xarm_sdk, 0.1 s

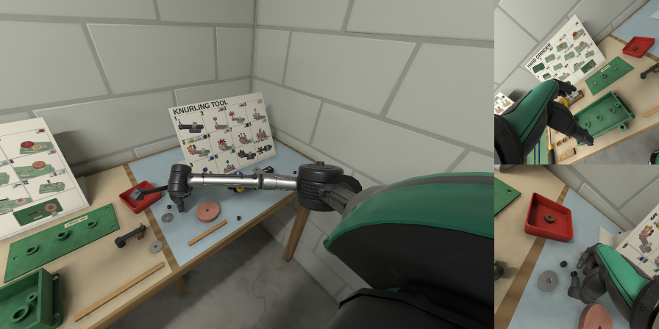R 570 -149 855, -1 0 -100, 98 -20 -1, 9, tips 17 30 106, 18 64 108, 6 43 74, -10 40 66, -21 39 59. L 439 264 1102, 0 0 -100, -100 0 0, 96, tips 15 12 123, 21 -106 124, 4 -106 125, -13 -107 122, -28 -104 102. Base. Head -38 34. Camera 101 -54 1369, 61 -50 -61, -61 -79 4
right.set_servo_cartesian([569.5, -148.5, 855.4, -179.5, -0.1, 78.6])
right.set_gripper_position(78)
right.move_thumb(17.0, 29.6, 106.2)
right.move_index(17.6, 63.7, 107.8)
right.move_middle(6.5, 43.0, 74.3)
right.move_ring(-9.9, 40.2, 65.7)
right.move_little(-21.1, 39.2, 59.3)
left.set_servo_cartesian([439.1, 263.8, 1102.0, 179.9, 0.0, -90.0])
left.set_gripper_position(850)
left.move_thumb(15.1, 12.0, 123.1)
left.move_index(21.1, -105.7, 124.2)
left.move_middle(4.0, -106.2, 125.3)
left.move_ring(-12.5, -106.9, 121.5)
left.move_little(-28.1, -104.4, 102.2)
base.move(0.0, 0.0, 0.0)
head.move(-37.7, 34.3)

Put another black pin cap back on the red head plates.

right.set_servo_cartesian([568.3, -148.5, 850.2, -179.5, -0.1, 78.6])
right.set_gripper_position(41)
right.move_thumb(17.0, 31.6, 106.1)
right.move_index(18.6, 58.8, 107.8)
right.move_middle(6.5, 43.1, 74.4)
right.move_ring(-10.0, 40.4, 65.4)
right.move_little(-21.6, 39.4, 58.4)
left.set_servo_cartesian([439.1, 263.7, 1102.1, 180.0, 0.0, -90.0])
head.move(-37.5, 34.2)
